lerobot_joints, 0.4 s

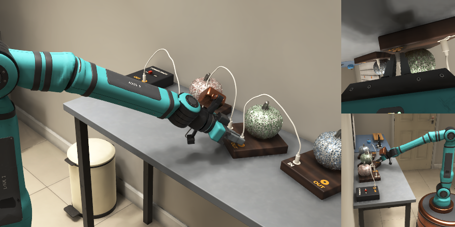R joints 23 -4 121 -66 13 73, 687 -316 904, 67 -51 -53, 61 80 0, 12. Camera -341 -902 1624, 67 57 -48, 66 -75 3
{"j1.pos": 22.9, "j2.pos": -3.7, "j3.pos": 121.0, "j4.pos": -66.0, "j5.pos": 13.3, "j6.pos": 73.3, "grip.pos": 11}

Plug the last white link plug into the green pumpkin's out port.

{"j1.pos": 23.0, "j2.pos": -3.3, "j3.pos": 121.7, "j4.pos": -68.9, "j5.pos": 13.0, "j6.pos": 76.2, "grip.pos": 0}
